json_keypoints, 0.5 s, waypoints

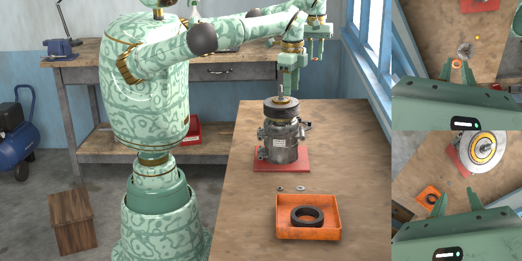R 563 -184 303, -2 0 -100, 33 94 0, 46. L 623 152 313, 0 -1 -100, -98 20 0, 23. Base. Camera 680 -1615 797, -27 88 -40, 96 26 -7
{"right": {"points": [565.0, -183.7, 422.9, 552.1, -214.9, 303.1, 574.2, -152.3, 302.8]}, "left": {"points": [622.5, 152.5, 433.1, 601.6, 156.2, 313.0, 643.8, 147.5, 313.1]}, "base": [0.0, 0.0, 0.000]}

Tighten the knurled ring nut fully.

{"right": {"points": [590.7, -245.7, 321.5, 604.6, -275.3, 201.3, 573.4, -216.7, 201.6]}, "left": {"points": [583.6, 60.1, 429.8, 568.4, 62.7, 309.8, 599.2, 56.4, 309.8]}, "base": [0.0, 0.1, 0.001]}
